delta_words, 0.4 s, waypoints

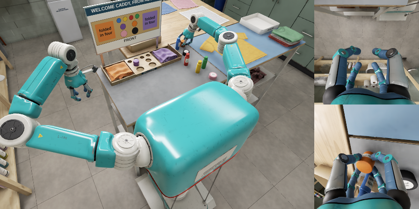R 211 712 1170, -25 93 27, -26 20 -95, 33, tips 0 -24 123, 22 0 123, 0 23 123, -25 0 123. L -320 590 532, 1 100 0, 97 -1 -24, 40, tips 0 27 123, 27 0 123, 0 -27 123, -27 0 123. Base. Camera 747, 2 78 63, 100 -2 0

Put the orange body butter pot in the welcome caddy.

R left 8 up 78 near 6 tipaway 0 close 15t500512495i483500492m500484493r518500492 L right 0 open 1t500501500i501500501m500500500r500500500
